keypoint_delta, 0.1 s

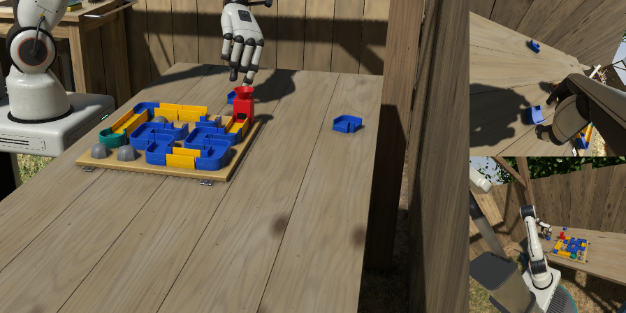R 10 480 1549, -22 97 -8, 36 0 -93, 39, tips 21 25 176, 21 108 178, 9 62 105, -14 57 94, -30 55 84. Base. Camera 545, 0 42 91, 100 1 0

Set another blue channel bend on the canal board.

R500503500498499504502499495t499500500i500500500m500500500r500500500l500500500 B500500500
